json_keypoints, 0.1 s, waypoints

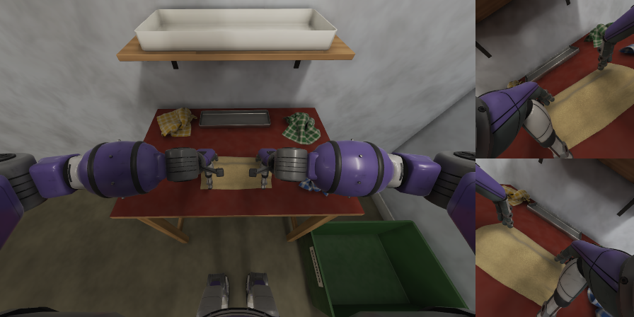R 393 -84 75, -2 7 -100, 100 6 -2, 96, tips 15 -12 123, 21 102 125, 4 106 125, -13 106 121. L 393 91 75, -3 -7 -100, -100 5 2, 96, tips 15 12 123, 21 -106 124, 4 -106 126, -13 -106 122. Base. Head 0 54. Camera 97 0 568, 58 0 -81, 0 -100 0
{"right": {"points": [395.9, -92.7, 194.7, 335.1, -87.7, 76.2, 450.9, -80.7, 73.9], "thumb": [15.0, -12.3, 122.7], "index": [21.0, 102.2, 125.3], "middle": [4.0, 106.5, 125.5], "ring": [-12.6, 106.3, 121.2]}, "left": {"points": [395.9, 99.4, 194.3, 334.9, 93.6, 76.0, 450.7, 87.5, 73.3], "thumb": [15.0, 11.7, 123.1], "index": [21.3, -105.9, 124.0], "middle": [3.8, -105.9, 125.7], "ring": [-12.5, -106.4, 122.0]}, "base": [0.0, 0.0, 0.000], "head": [-0.001, 0.948]}

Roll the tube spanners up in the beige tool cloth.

{"right": {"points": [338.4, -73.5, 182.9, 272.8, -61.6, 67.6, 387.0, -44.7, 62.3], "thumb": [15.1, -12.5, 122.6], "index": [21.1, 105.1, 124.0], "middle": [4.1, 106.7, 125.7], "ring": [-12.5, 106.5, 121.2]}, "left": {"points": [338.3, 79.0, 182.3, 272.1, 66.8, 67.3, 386.7, 50.3, 61.5], "thumb": [14.9, 12.1, 123.5], "index": [21.2, -106.2, 124.5], "middle": [3.9, -105.4, 125.5], "ring": [-12.5, -106.4, 122.1]}, "base": [0.0, -0.1, 0.000], "head": [-0.012, 0.931]}
